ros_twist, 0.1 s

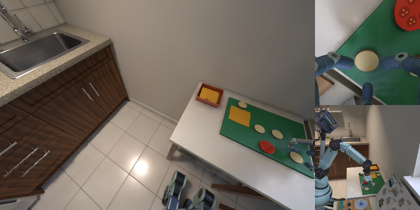R 429 -228 41, 0 -1 -100, 96 27 0, 48, tips 0 -32 133, 28 16 132, -28 16 133. Base. Camera 66 246 514, 49 29 -82, 50 -86 0

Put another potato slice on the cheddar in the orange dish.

twist: {linear: {x: -0.005, y: -0.003, z: -0.025}, angular: {x: 0.00, y: 0.00, z: 0.00}}
gripper: {position: 0.048}
thumb: {thumb_x: 0.000, thumb_y: 0.000, thumb_z: 0.000}
index: {index_x: 0.000, index_y: 0.000, index_z: 0.000}
middle: {middle_x: 0.000, middle_y: 0.000, middle_z: 0.000}
cmd_vel: {linear: {x: 0.000, y: 0.000}, angular: {z: 0.00}}
